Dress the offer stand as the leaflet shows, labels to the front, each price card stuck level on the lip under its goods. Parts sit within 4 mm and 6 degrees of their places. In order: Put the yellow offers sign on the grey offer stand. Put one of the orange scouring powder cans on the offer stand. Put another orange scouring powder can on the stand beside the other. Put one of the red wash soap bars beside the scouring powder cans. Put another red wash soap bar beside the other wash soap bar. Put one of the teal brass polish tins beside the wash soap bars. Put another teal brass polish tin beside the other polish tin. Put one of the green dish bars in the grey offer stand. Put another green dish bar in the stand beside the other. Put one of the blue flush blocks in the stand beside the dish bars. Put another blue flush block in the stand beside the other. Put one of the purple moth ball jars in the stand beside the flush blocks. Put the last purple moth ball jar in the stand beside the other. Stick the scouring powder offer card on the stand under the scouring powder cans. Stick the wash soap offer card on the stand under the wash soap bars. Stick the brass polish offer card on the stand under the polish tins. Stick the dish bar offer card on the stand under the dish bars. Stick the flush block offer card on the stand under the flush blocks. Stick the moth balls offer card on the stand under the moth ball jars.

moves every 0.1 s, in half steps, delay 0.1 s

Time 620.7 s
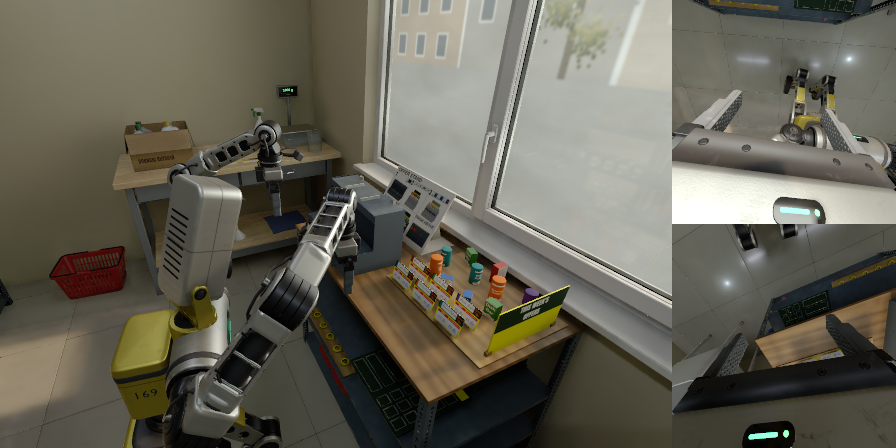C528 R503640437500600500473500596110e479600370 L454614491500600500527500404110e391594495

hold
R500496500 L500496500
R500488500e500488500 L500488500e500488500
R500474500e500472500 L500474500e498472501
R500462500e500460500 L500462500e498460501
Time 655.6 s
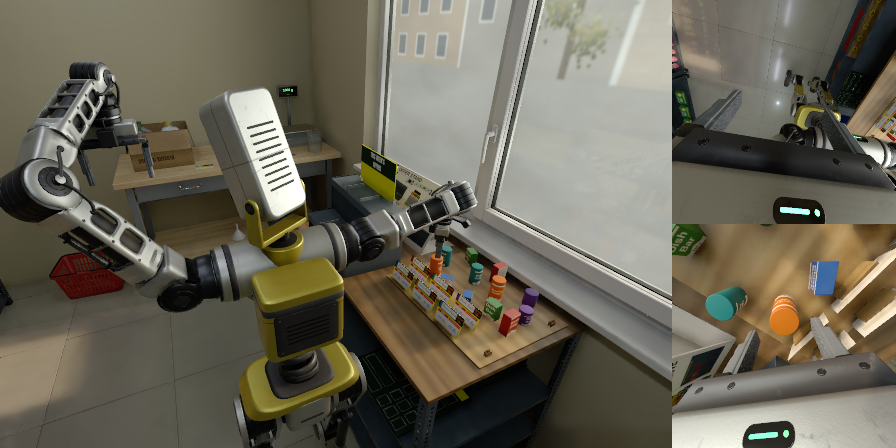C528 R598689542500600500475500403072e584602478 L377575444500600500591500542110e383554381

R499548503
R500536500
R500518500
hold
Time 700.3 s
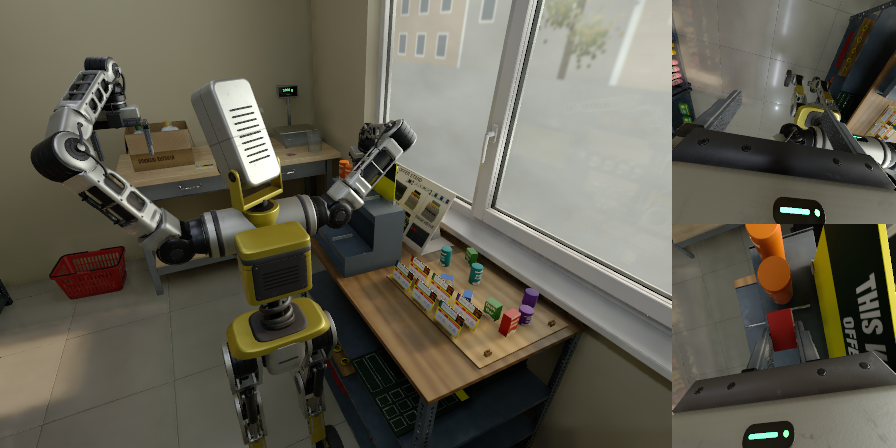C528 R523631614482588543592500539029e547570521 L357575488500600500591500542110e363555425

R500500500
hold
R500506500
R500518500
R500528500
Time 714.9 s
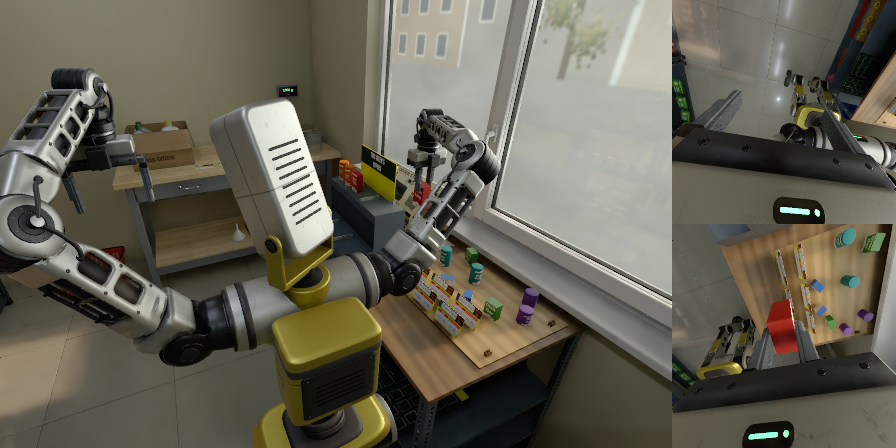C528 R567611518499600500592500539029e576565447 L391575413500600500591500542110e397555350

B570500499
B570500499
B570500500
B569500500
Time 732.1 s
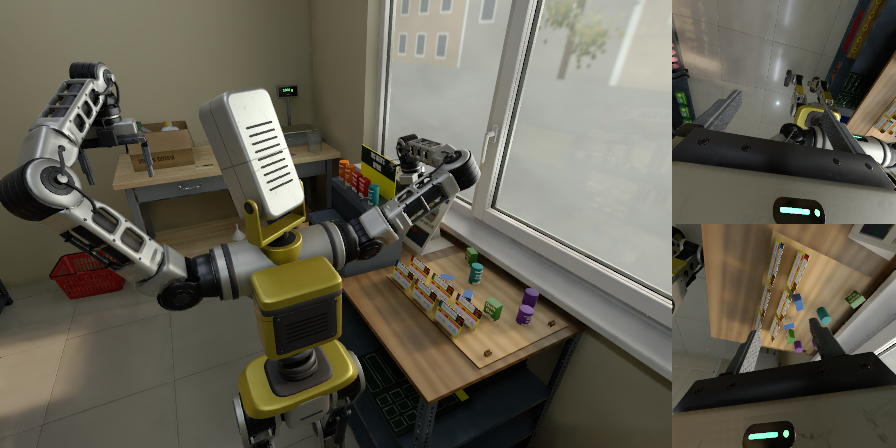C528 R570635528518598488559499581068e577577465 L376575446500600500591500542110e382555383

R547540499504580503500
R545540500505580502500
R546540502505580502500
R546540502504580500500
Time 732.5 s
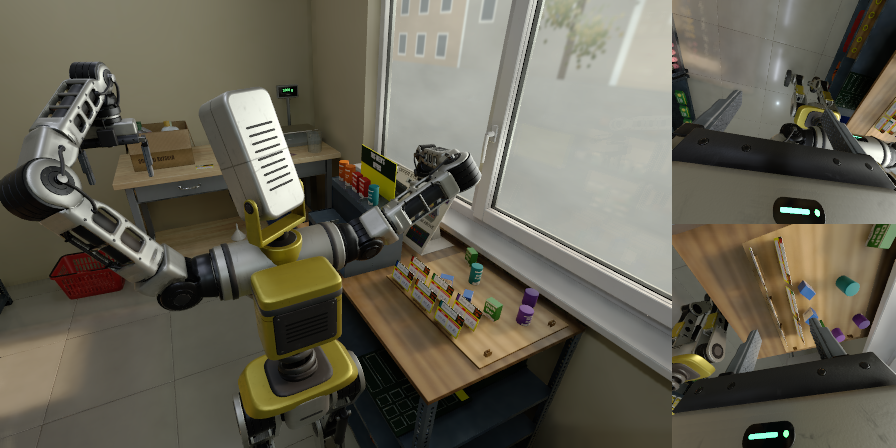C528 R580644528507598483595499533068e578579466 L376575446500600500591500542110e382555383

R547540501504580498500
R546540504505580497500
R546540504505580497500
R548540503505580497500
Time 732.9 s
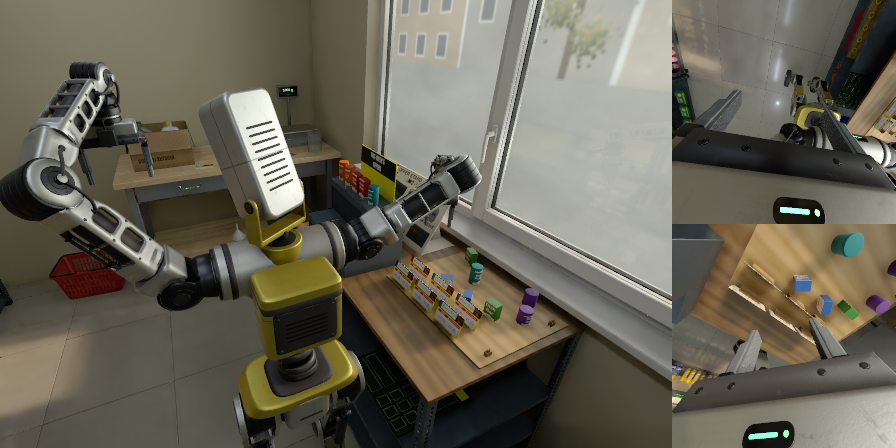C528 R590652529497599486596499472068e579581468 L376575446500600500591500542110e382555383

R548538503504580496500
R546538504503580496500
R549540505503580496500
R551540504502580495500
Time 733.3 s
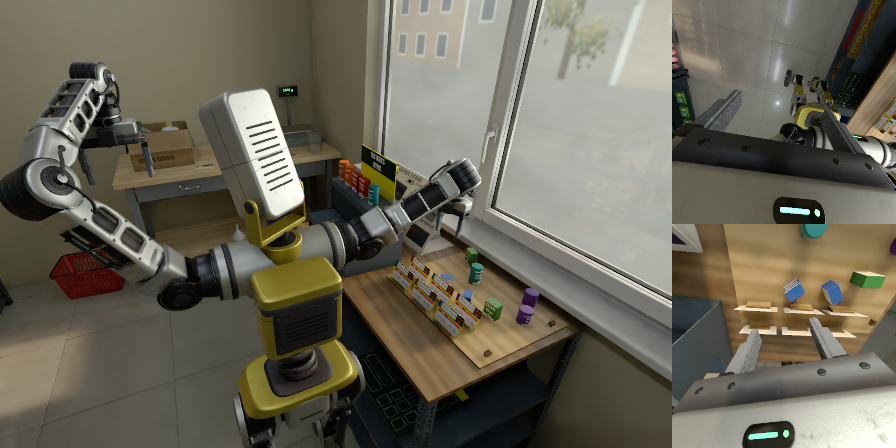C528 R601661530492599492563499422068e580584470 L376575446500600500591500542110e382555383

R549540505502580495500
R549540505502580495500
R550540502500580496500
R550540502499580494500
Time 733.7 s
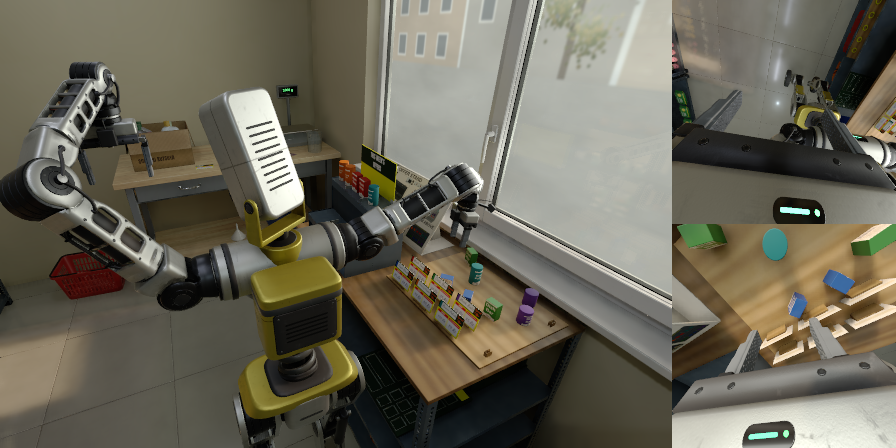C528 R612670531492600498507499400068e581589474 L376575446500600500591500542110e382555383

R550540502497580495500
R551540504497580495500
R550540502497580495500
R550538502497578495500
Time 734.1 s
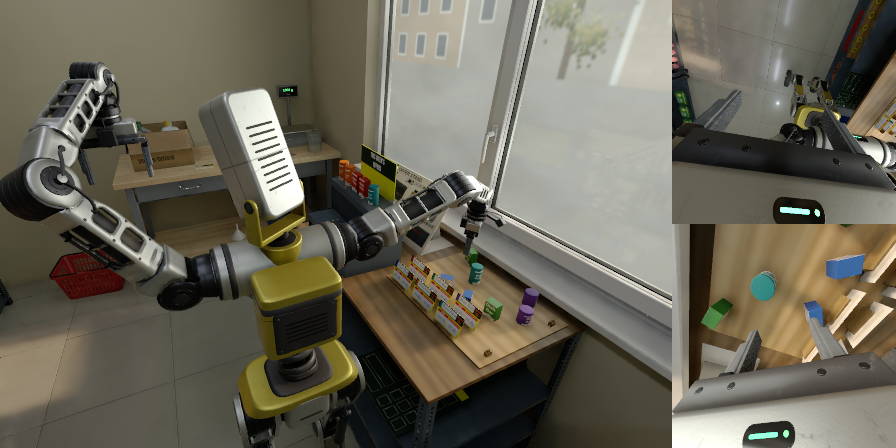C528 R623679531496600500448498414068e582597480 L376575446500600500591500542110e382555383

R548536503499574494500
R537530502500558496500
R524520499499540498500
R513508500499520498500
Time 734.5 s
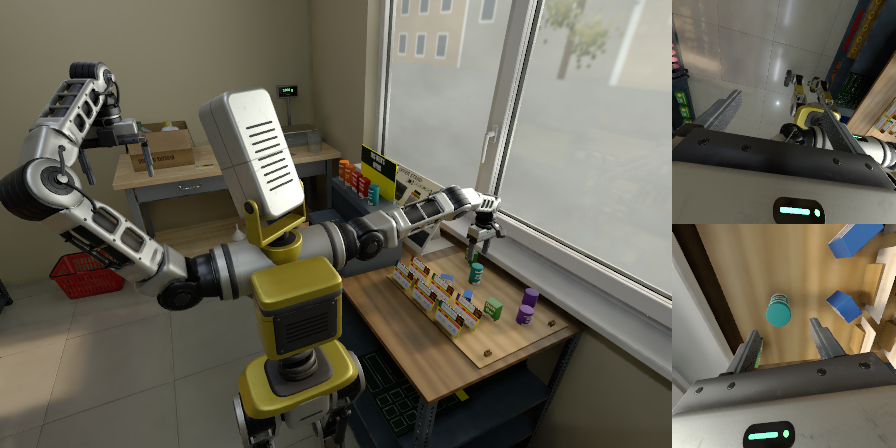C528 R632686531499600500412499453068e583610484 L376575446500600500591500542110e382555383

hold
R500500500
hold
hold
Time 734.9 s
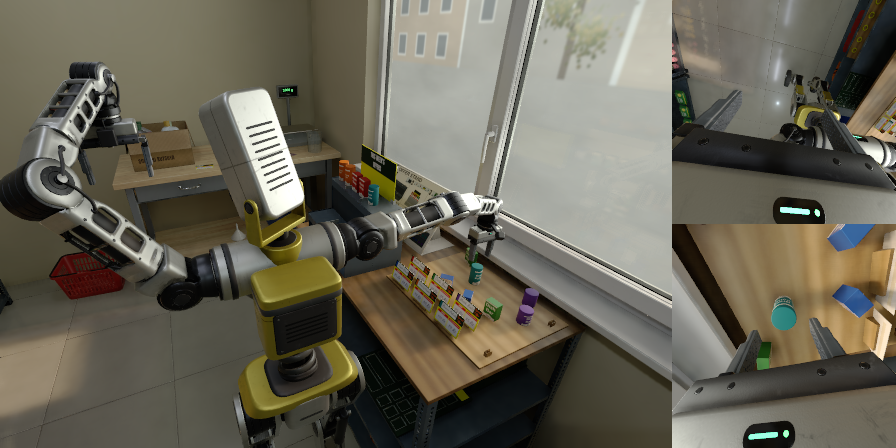C528 R634688531500600500408500461068e583613484 L376575446500600500591500542110e382555383

R501516502
R501532502
R500546500
R501550502
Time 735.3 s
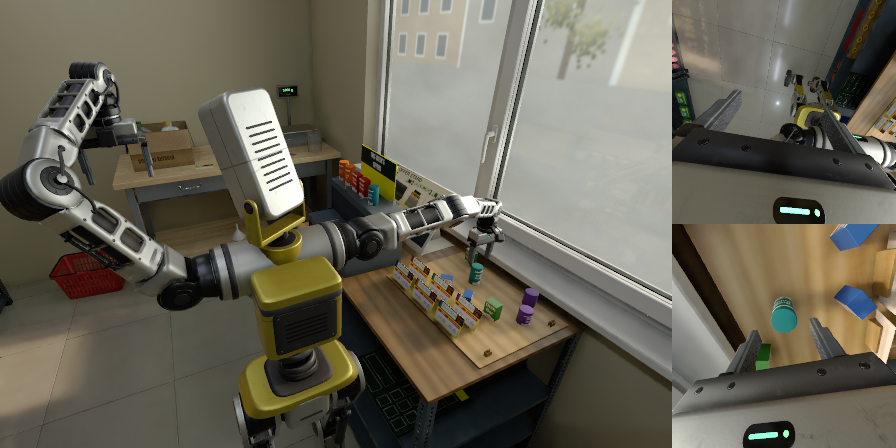C528 R634691531500600500408500461068e583616485 L376575446500600500591500542110e382555383

R499548503
R498538501
R500520500
hold
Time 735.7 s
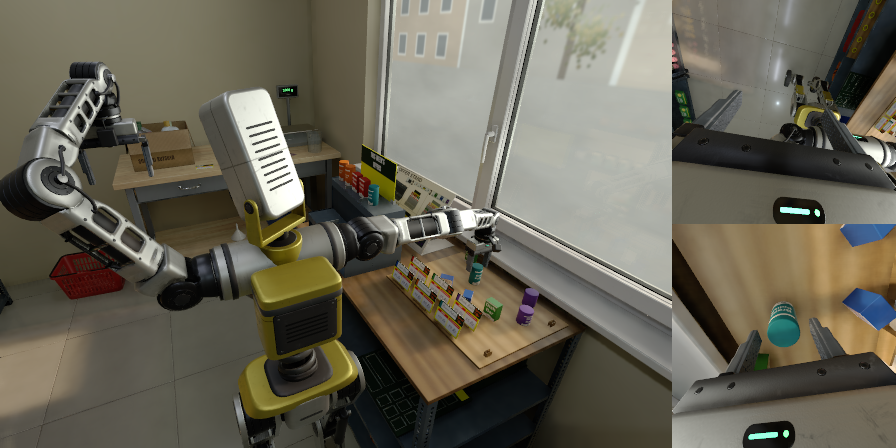C528 R634701532500600500408500461068e582627485 L376575446500600500591500542110e382555383

hold
hold
R500500500500500500462
hold
hold
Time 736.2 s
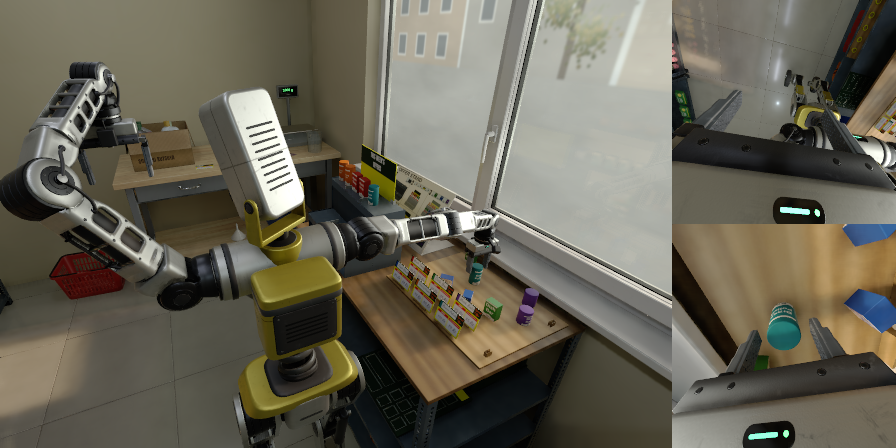C528 R634701532500600500408500461060e582627486 L376575446500600500591500542110e382555383

hold
R500490500
R500472500
R494448505500484500500
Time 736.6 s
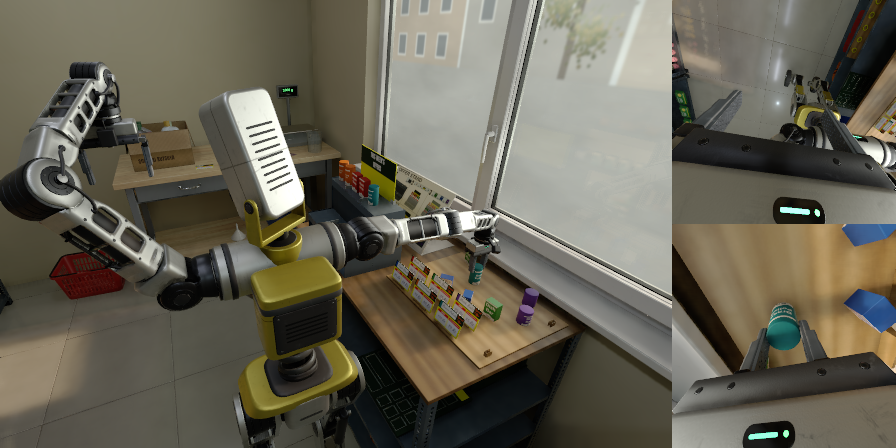C528 R634701532500600500408500461041e582626485 L376575446500600500591500542110e382555383

R478432511500460500500
R466428512500440500500
R459432511500428500500
R458434514500422500500
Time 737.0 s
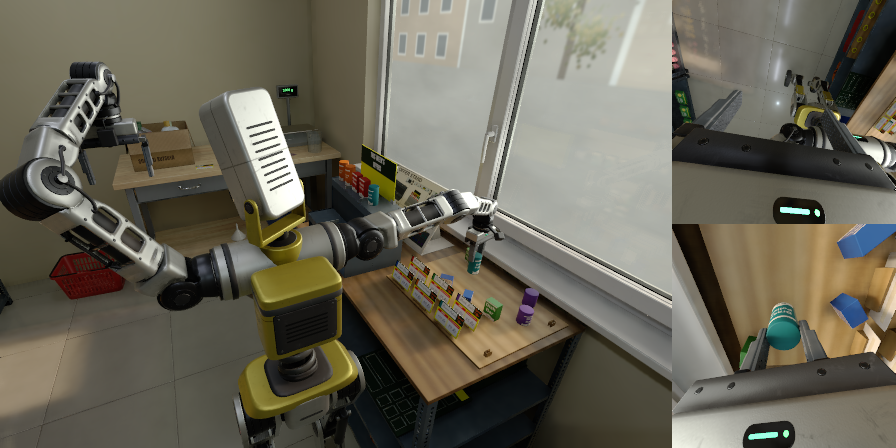C528 R630688534500600500422500438041e582609485 L376575446500600500591500542110e382555383

R456434515498418501500
R457434517498418501500
R457436517500418500500
R457436517501418502500
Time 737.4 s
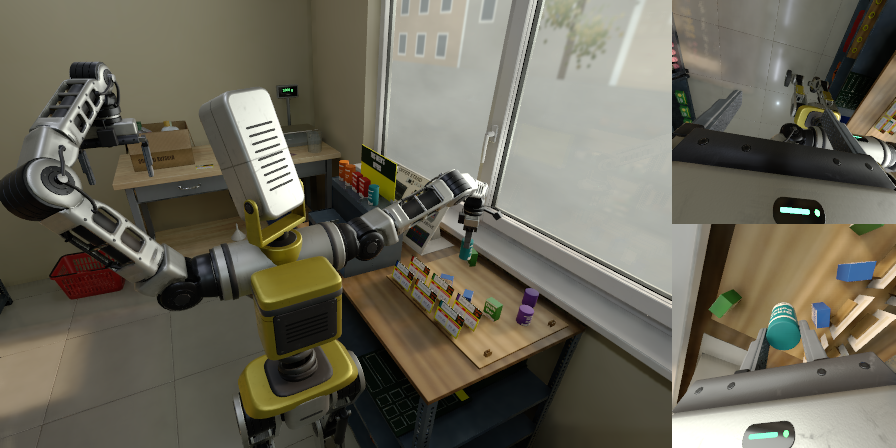C528 R621674537500600499471500404041e580595482 L376575446500600500591500542110e382555383

R456434515501420502500
R457434517500420500500
R457436517500418500500
R457436517498418501500
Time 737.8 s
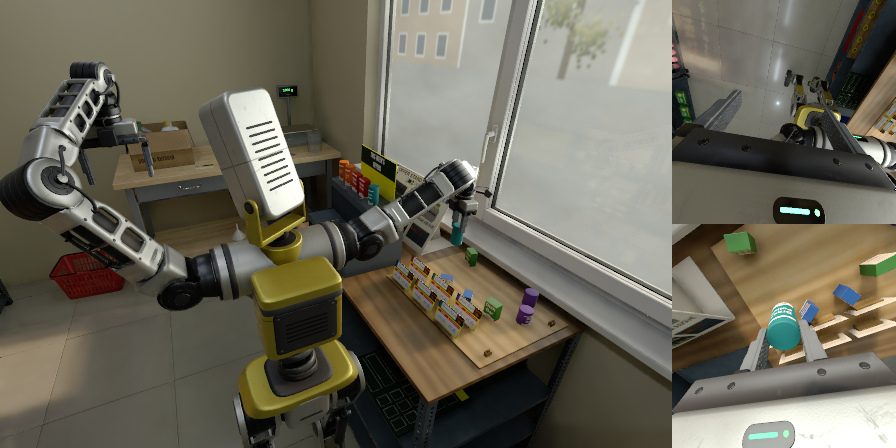C528 R611660540500600500532500405041e578587478 L376575446500600500591500542110e382555383

R457436517500418500500
R456436515500418500500
R456434515501420502500
R457438517501420502500
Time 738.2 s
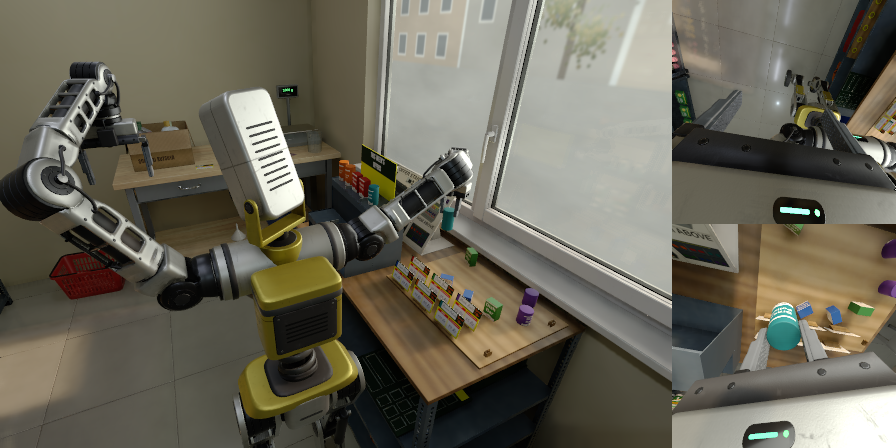C528 R602646544501600500581499442041e577582476 L376575446500600500591500542110e382555383

R455440518500418500500
R449446519498418501500
R444456521498420501500
R440466523500420500500
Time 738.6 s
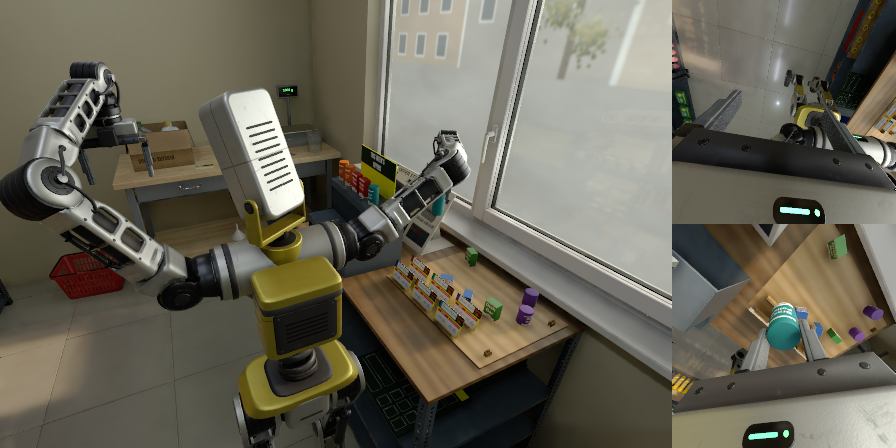C528 R591633547500600500600500499041e575579477 L376575446500600500591500542110e382555383

R435476526500418500500
R428484526500418500500
R423492529501418502500
R419498531501418502500
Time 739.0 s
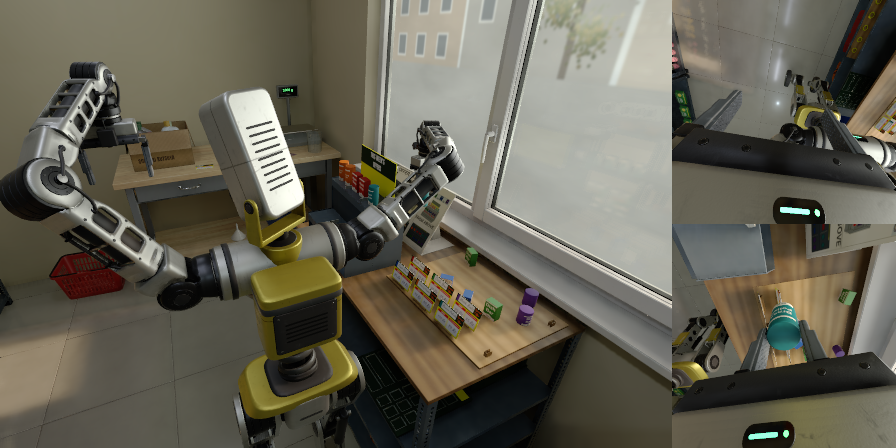C528 R577627553501600500582499557041e572578481 L376575446500600500591500542110e382555383

R419500531501420502500
R419500531500420500500
R419500531500418500500
R423504529501420502500
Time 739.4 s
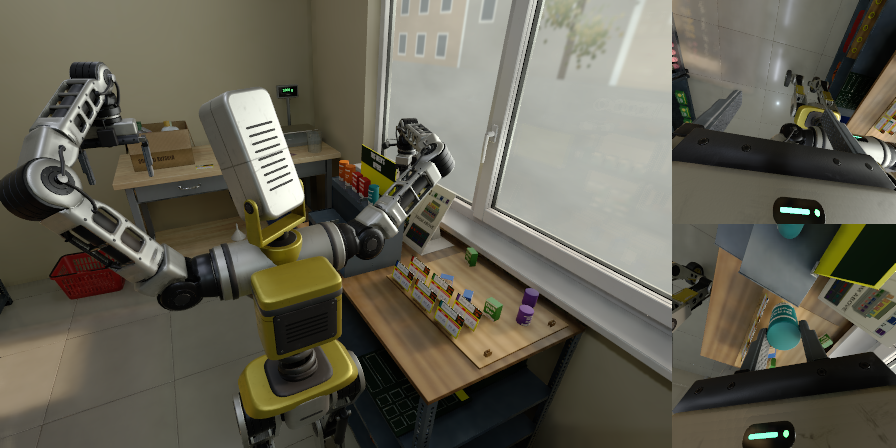C528 R560627560501600500534500594041e567577488 L376575446500600500591500542110e382555383

R430510526499422503500
R449516519498432501500
R474524511500450500500
R491520504501470502500
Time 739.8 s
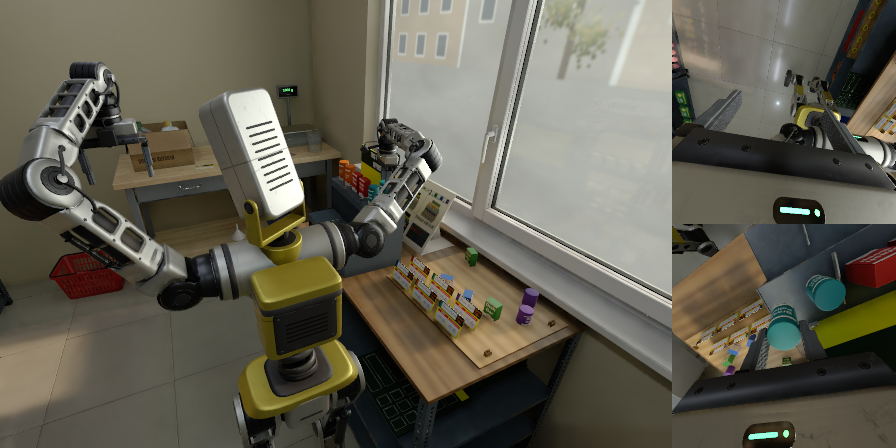C528 R545629565500600499477501597041e561578495 L376575446500600500591500542110e382555383

R500510500501488502500
hold
hold
hold
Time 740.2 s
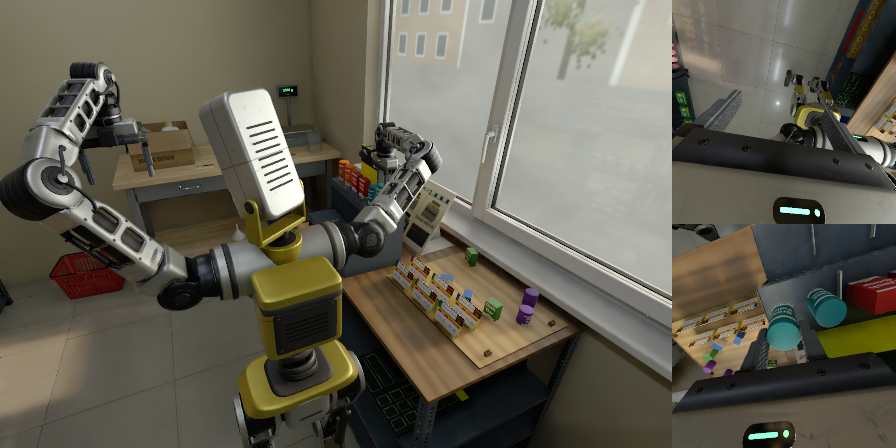C528 R544632566500600500464500593041e562579496 L376575446500600500591500542110e382555383

R500512500
R499524498
R499532498
R500530500502500499500
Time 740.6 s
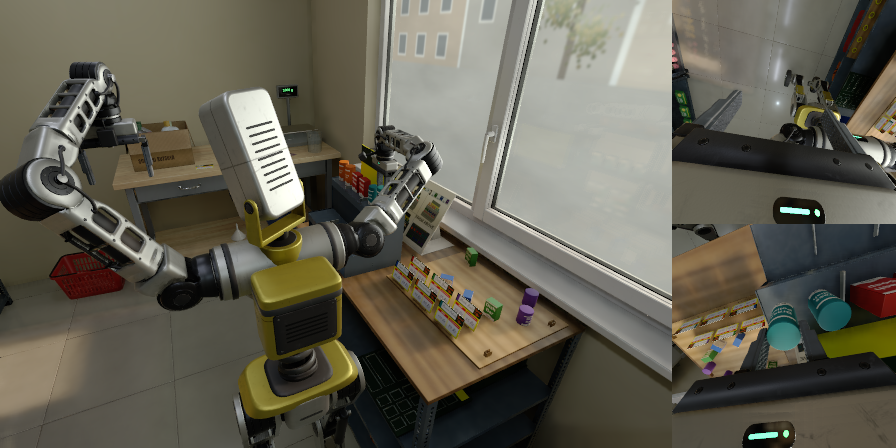C528 R544635565500600500464500593041e562580496 L376575446500600500591500542110e382555383

R500522500
R500512500
R500506500
hold
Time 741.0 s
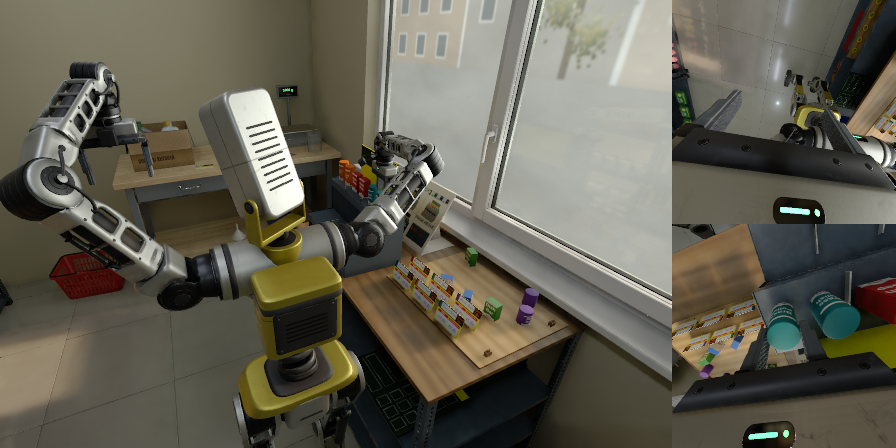C528 R544640565500600501464500593041e563581496 L376575446500600500591500542110e382555383

hold
R500502500500500500515
hold
hold
hold
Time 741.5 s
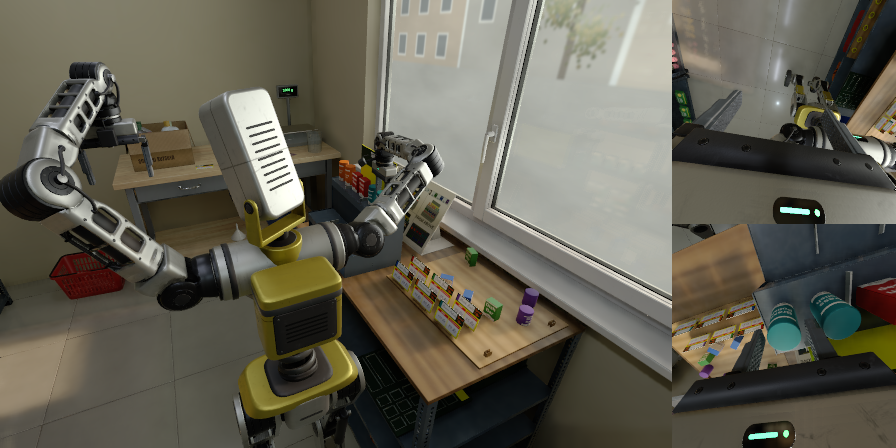C528 R544640565500600501464500593056e563582496 L376575446500600500591500542110e382555383

R500488500
R500470500
R498446501500504500518
R497424499498512501500
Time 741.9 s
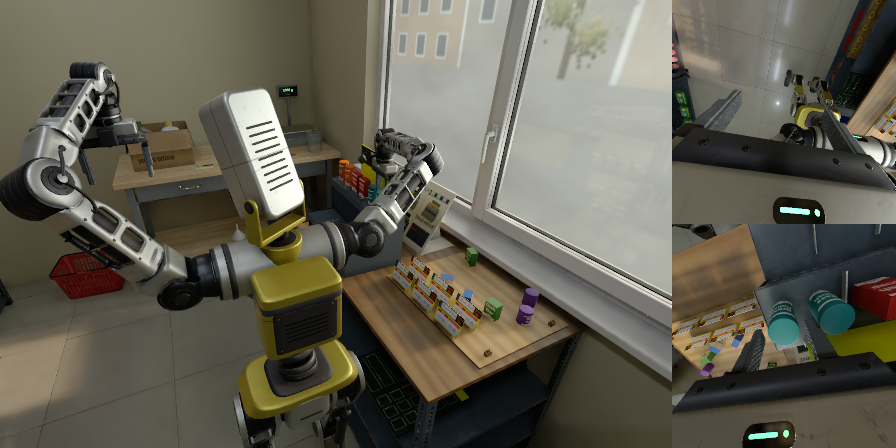C528 R544636565500600501465499593070e563581495 L376575446500600500591500542110e382555383

R499404498500530504500
R499388498500556509500
R513392496501574511500
R537412489501580511500
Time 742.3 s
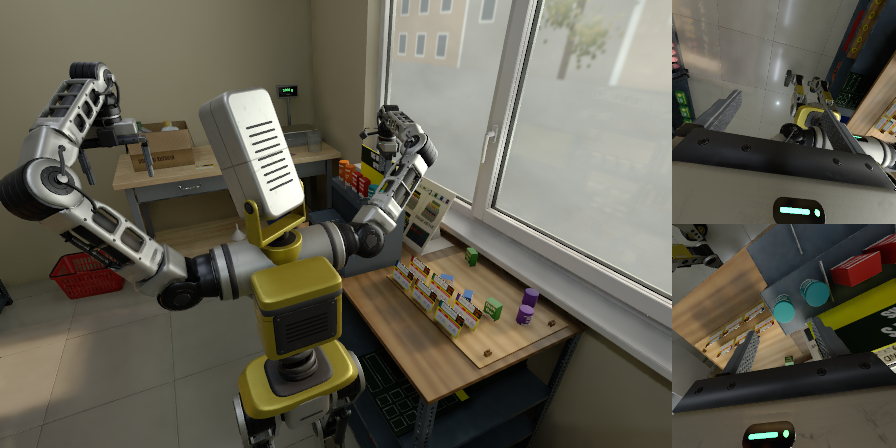C528 R544614565496600501495499600074e558574495 L376575446500600500591500542110e382555383

R568444480504582512500
R599474469507582510500
R618492464509582509500
R623498464509582509500
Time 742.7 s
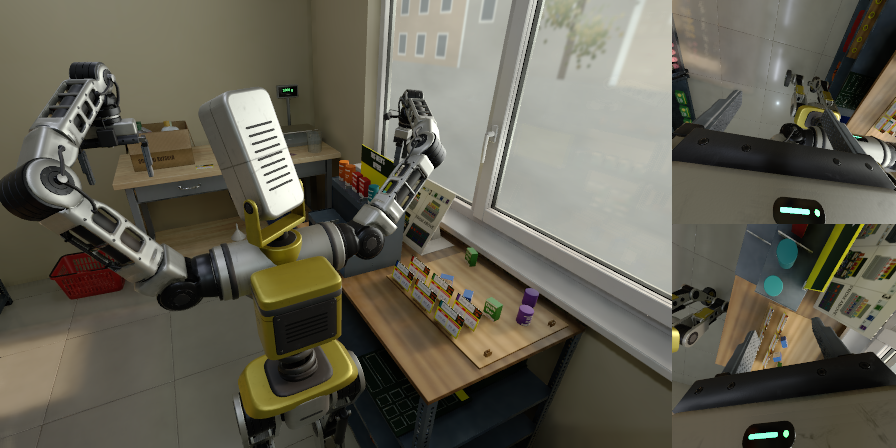C528 R561603560490599510554497584074e561571488 L376575446500600500591500542110e382555383

R621500465507580510500
R617500467506576508500
R599500471505564506500
R572500478504546503500
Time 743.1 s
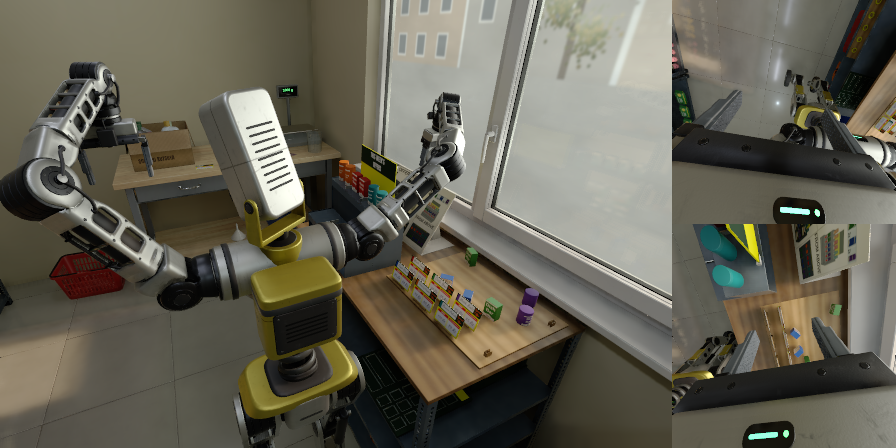C528 R586603552492597521592499540074e572575477 L376575446500600500591500542110e382555383

R540500487503526501500
R516500497502512499500
hold
hold
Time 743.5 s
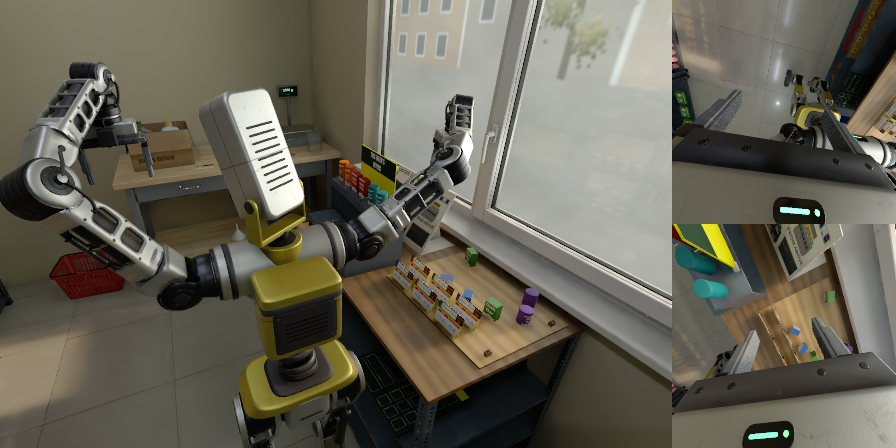C528 R594603550495597524597500523074e574577474 L376575446500600500591500542110e382555383

hold
B505500500
B516500500
B531500500
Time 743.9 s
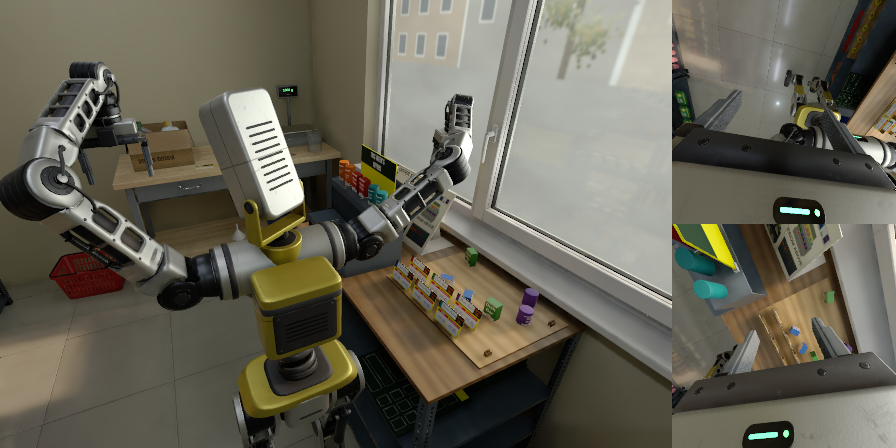C528 R593603551495597524597499523074e574577475 L375575446500600501591500542110e382555383

B545500501
B553500501
B554500501
B548500500
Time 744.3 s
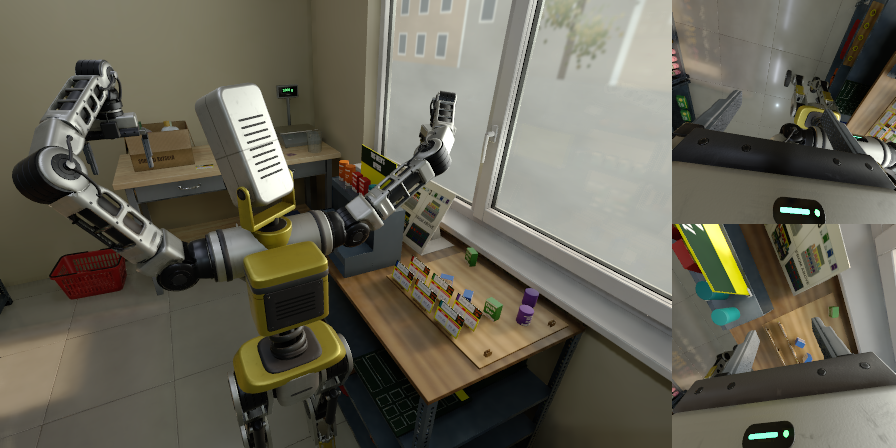C528 R584603570495597524597499524074e567577491 L367575465500600500591500542110e374555399

B537500500
B522500500
hold
hold
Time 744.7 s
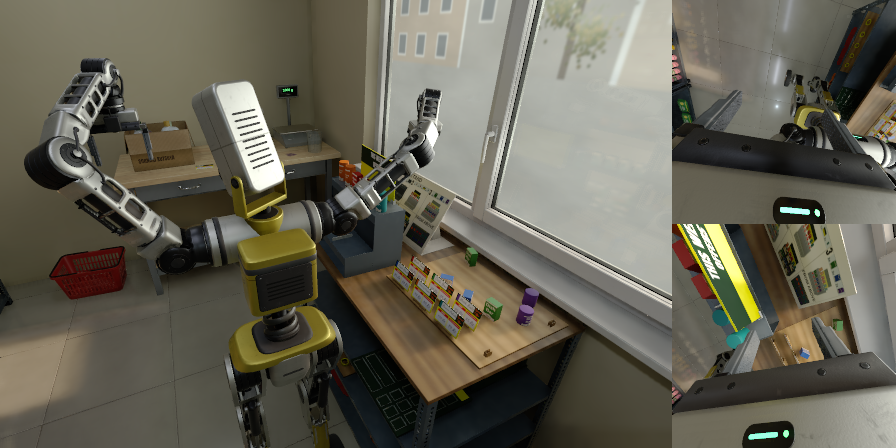C528 R578603583495597523597499524074e559577506 L360575479500600500591500542110e367555414

hold
hold
hold
hold
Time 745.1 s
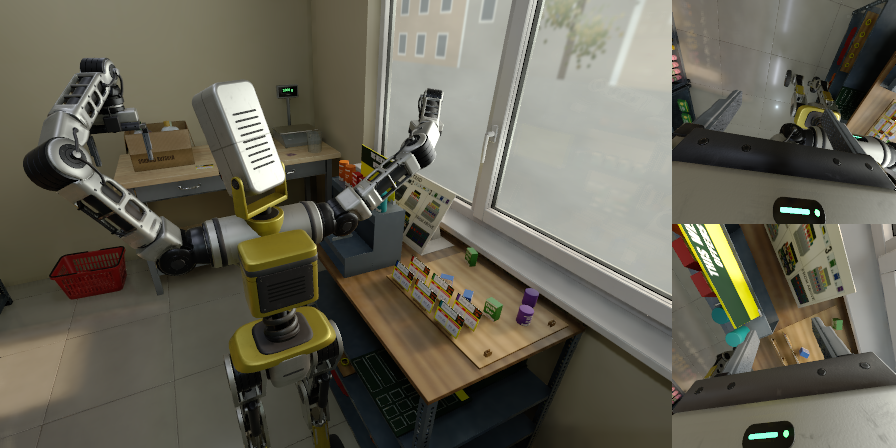C528 R579603582495597524597499524074e560577506 L361575477500600500591500542110e368555414

hold
hold
hold
R508516498502508499500
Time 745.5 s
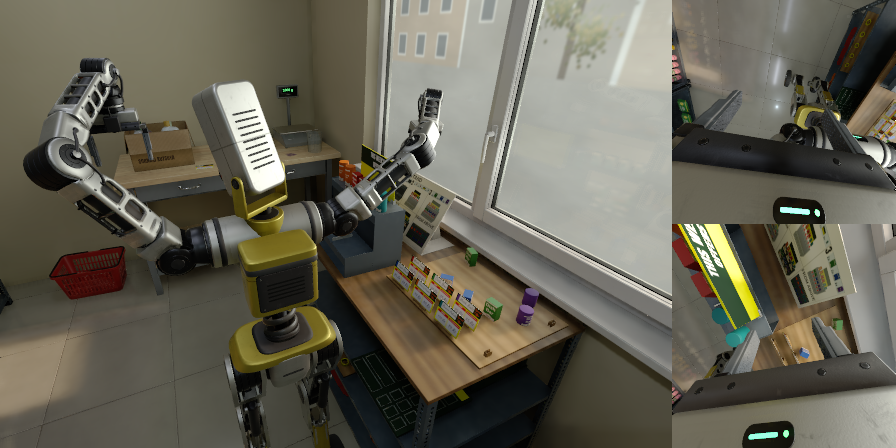C528 R579603582495597524597499524074e559577506 L361575477500600500591500542110e368555414

R521534494502518499500
R540562487504534500500
R555586484506546499500
R562602481508554498500
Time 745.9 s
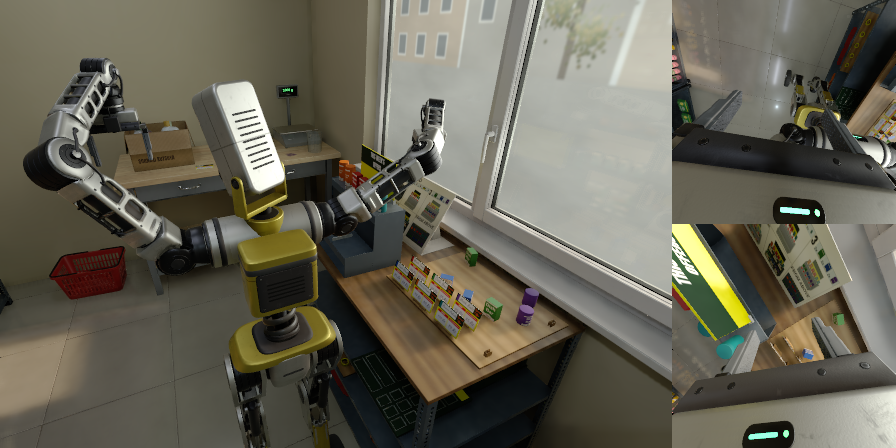C528 R585613580500596527600499505074e563580501 L361575477500600500591500542110e367555414

R567608478508558498500
R569608477508560498500
R569610477508560498500
R569610477509560496500
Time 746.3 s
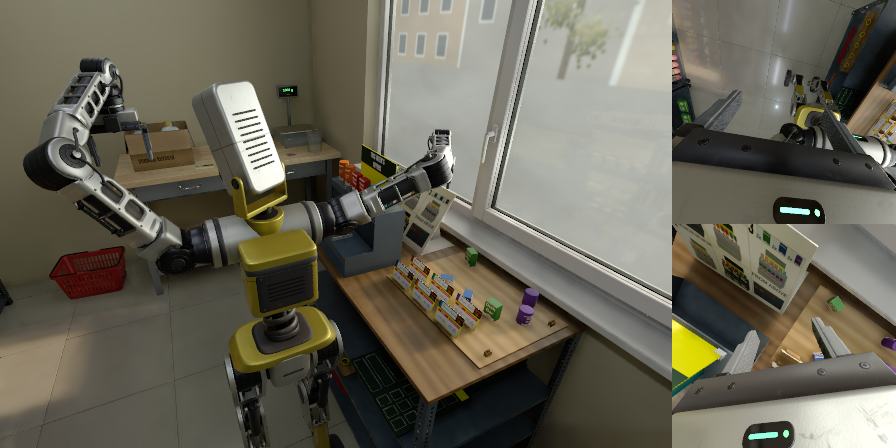C528 R600636576514594530593499462074e569587492 L361575477500600500591500542110e367555414

R570610474508560494500
R570610474506560495500
R570612474505562493500
R570610474505562491500
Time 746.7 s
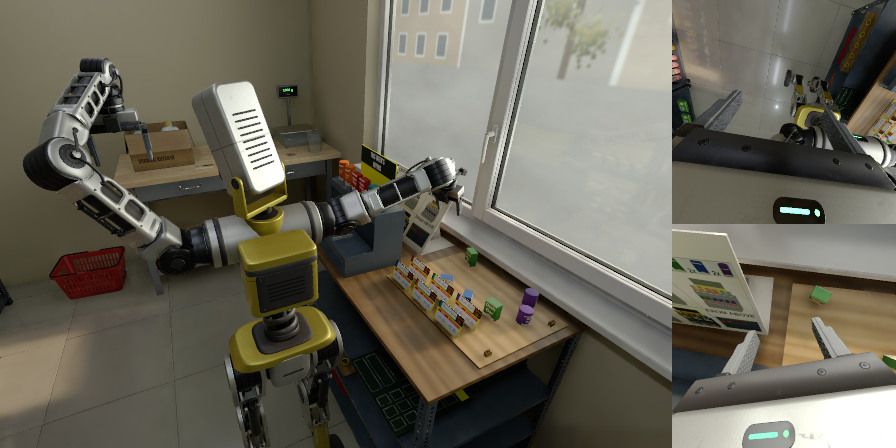C528 R615661571529592525566499425074e570589492 L361575477500600500591500542110e367555414

R568608475505560491500
R565604474505558491500
R559596475503554492500
R544570481502540495500
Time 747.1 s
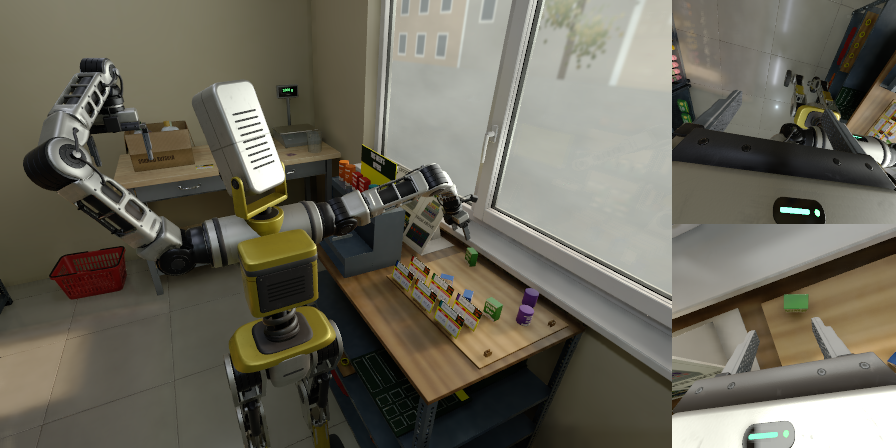C528 R629684565543589512528500404074e571599504 L361575477500600500591500542110e367555414

R528544489501526497500
R514520493501512497500
hold
hold
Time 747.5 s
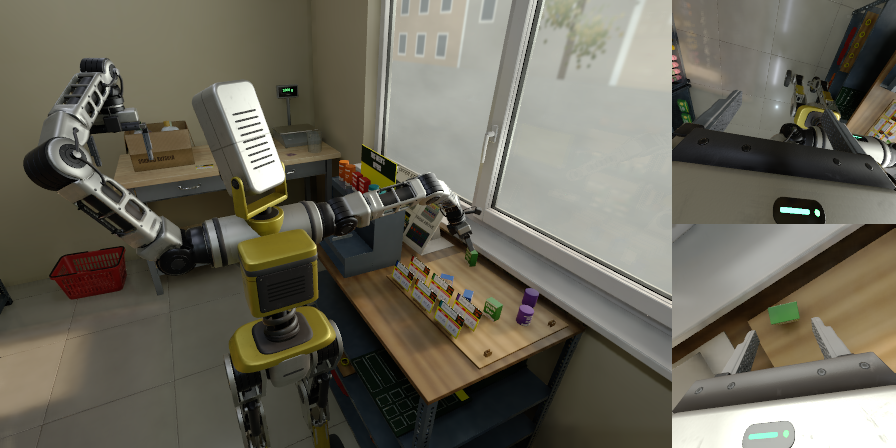C528 R634693563546588506512500401074e570608510 L361575477500600500591500542110e367555414

hold
R507512501
R516526501
R521540503
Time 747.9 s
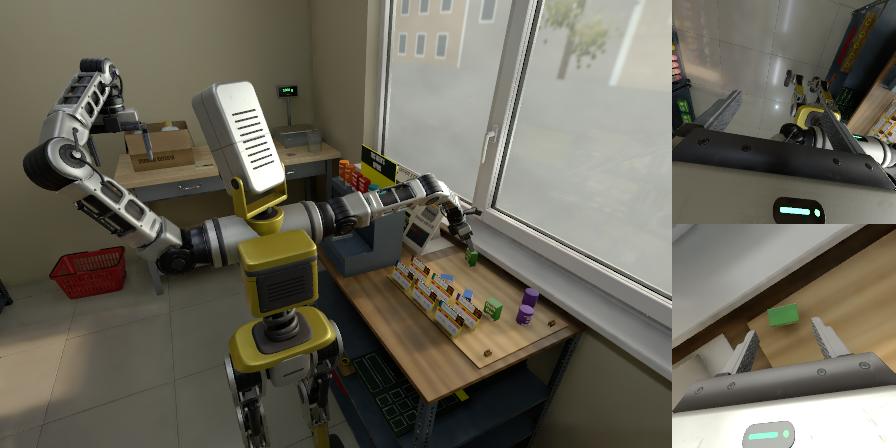C528 R635694563547588506512500401074e570609510 L361575477500600500591500542110e367555414

R524546504
R521542503
R516530501
R509516500
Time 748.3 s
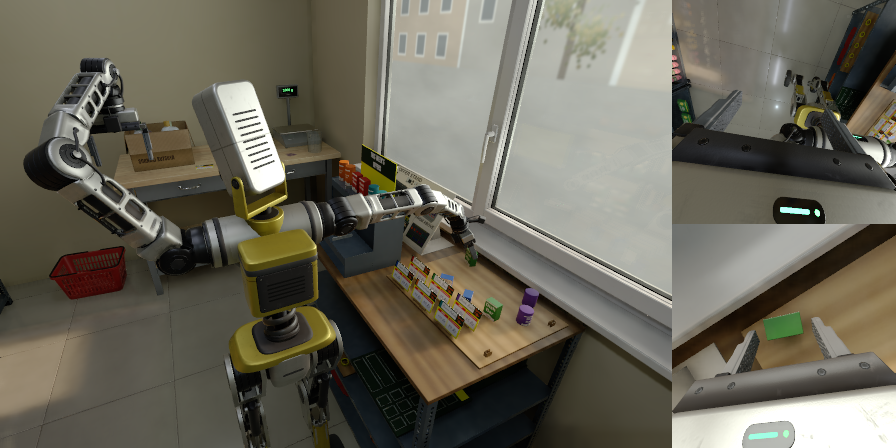C528 R640703563546588506512500401074e569620515 L361575477500600500591500542110e367555414

hold
hold
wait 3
R502500499
hold
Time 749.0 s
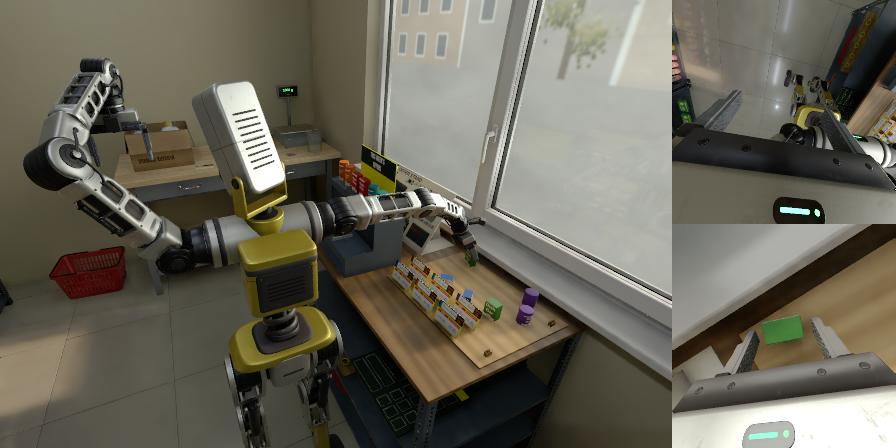C528 R641705563547588506512500401074e568623516 L361575477500600500591500542110e367555414

hold
hold
R500500500500500500462
hold
hold
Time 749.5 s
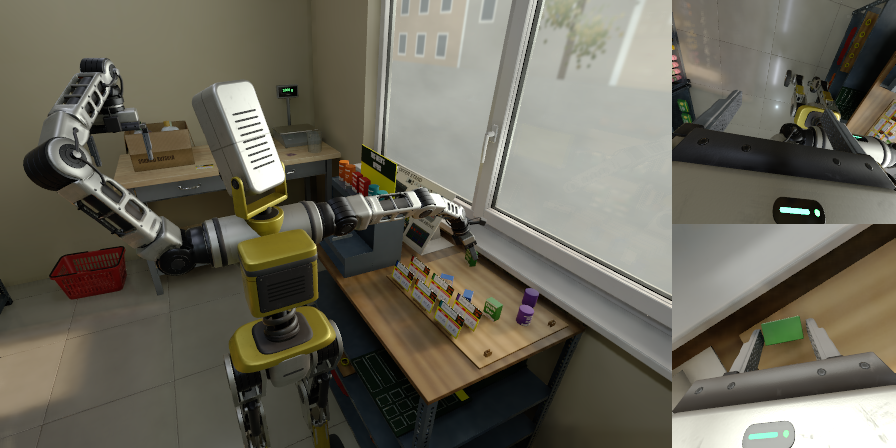C528 R641705563547588506512500401047e568624516 L361575477500600500591500542110e367555414

hold
R500490500
R500474500
R495446498
R483422493
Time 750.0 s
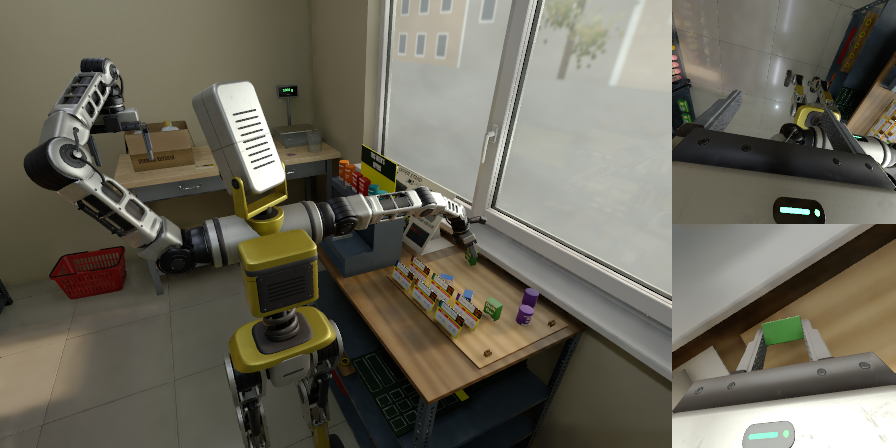C528 R641702563547588506512500401047e569621515 L361575477500600500591500542110e367555414

R473400486
R462386481e505396442
R454378478e495396440
R454378478e486406444
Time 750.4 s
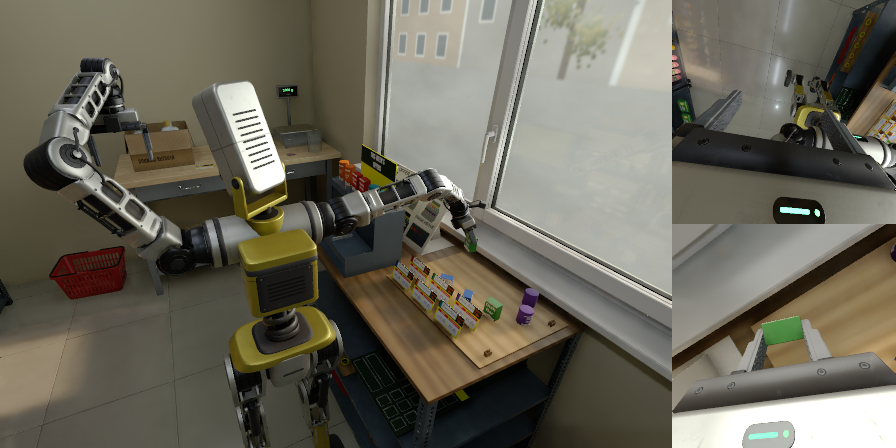C528 R635682561547588506512500401047e571601506 L361575477500600500591500542110e368555414

R454378478
R452378479
R451378477
R448378476
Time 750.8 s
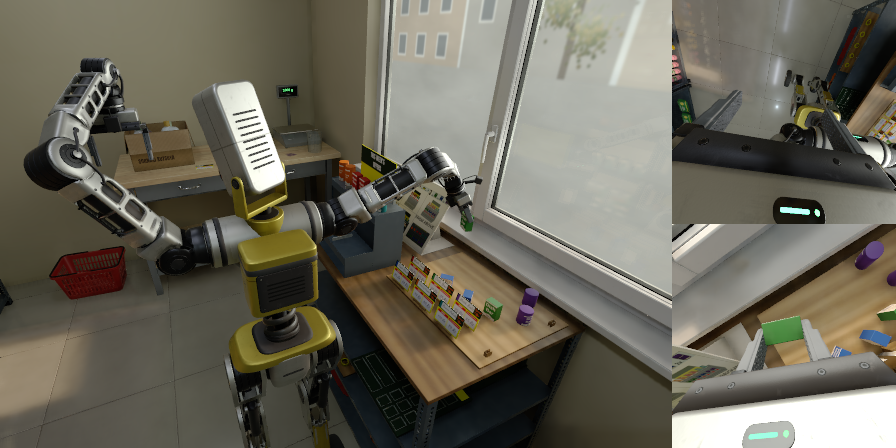C528 R625655556547588506512500401047e566582494 L361575477500600500591500542110e368555414

R446380477
R442384477e477466444
R438386475e496496437
R438386470e507514443
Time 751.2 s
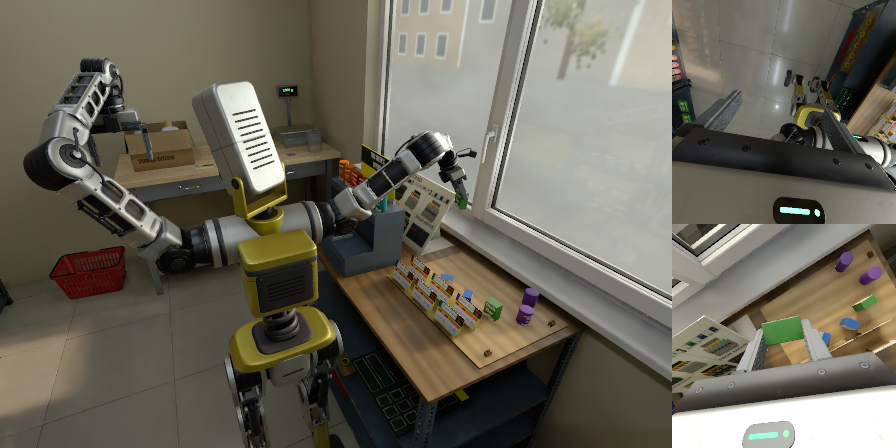C528 R613629551547588506512500401047e559570483 L361575477500600500591500542110e368555414

R441390471e513522458
R442396473e515522477
R451416477e506508490
R466442486e499498498
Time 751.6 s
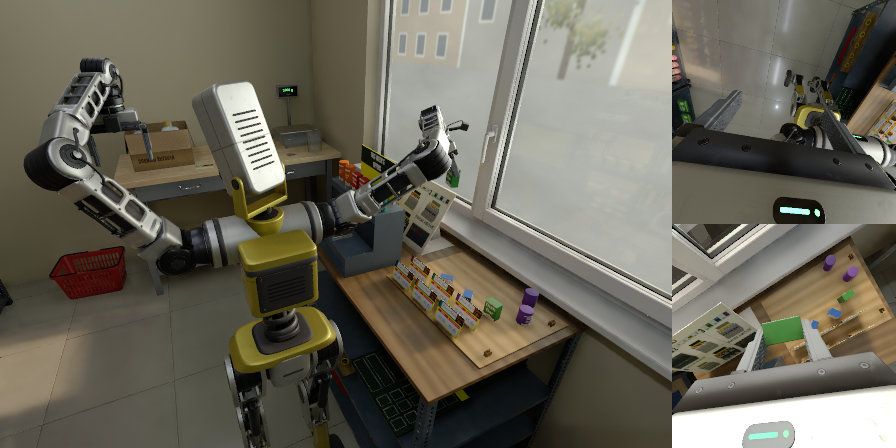C528 R600606545547588506512500401047e561573473 L361575477500600500591500542110e368555414

R480466492e501500502
hold
R500498500
hold
